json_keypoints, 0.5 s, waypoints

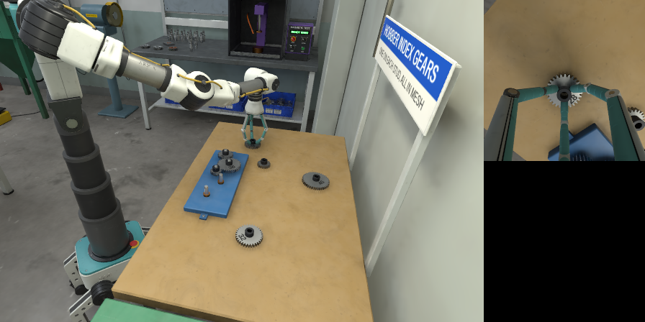R 686 -115 24, 1 0 -100, -39 -92 0, 26, tips 0 -20 199, 17 9 199, -16 9 200. Base. Camera 23 -1080 694, 44 70 -56, 86 -52 3
{"arm": {"points": [685.3, -115.0, 144.3, 694.8, -94.0, 24.3, 677.1, -136.2, 24.2], "thumb": [0.0, -20.2, 199.2], "index": [16.6, 9.3, 199.5], "middle": [-16.2, 9.4, 199.8]}, "base": [0.0, 0.0, 0.000]}

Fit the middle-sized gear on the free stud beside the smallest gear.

{"arm": {"points": [686.3, -114.5, 169.3, 691.4, -102.2, 49.3, 680.9, -127.4, 49.3], "thumb": [0.0, -5.9, 194.5], "index": [-3.9, -2.6, 192.2], "middle": [2.2, -1.2, 192.2]}, "base": [0.2, -0.1, 0.001]}
